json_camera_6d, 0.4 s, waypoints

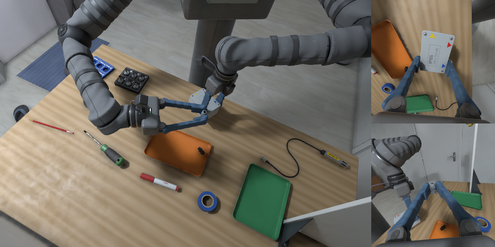R 45 -24 610, 99 -2 11, 7 87 -49, 16. L 93 -63 817, -15 52 84, 76 -48 43, 69. Camera 1517, 10 -50 -86
{"right": {"position": [0.045, -0.024, 0.610], "rotation": [0.082, -0.497, -0.864, 0.072, 0.868, -0.492], "gripper": 0.016}, "left": {"position": [0.093, -0.063, 0.817], "rotation": [-0.630, -0.705, 0.325, 0.762, -0.480, 0.435], "gripper": 0.069}}

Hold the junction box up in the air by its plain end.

{"right": {"position": [0.046, -0.024, 0.610], "rotation": [0.083, -0.497, -0.864, 0.072, 0.868, -0.492], "gripper": 0.013}, "left": {"position": [0.116, -0.047, 0.791], "rotation": [-0.752, -0.660, 0.003, 0.455, -0.515, 0.727], "gripper": 0.059}}
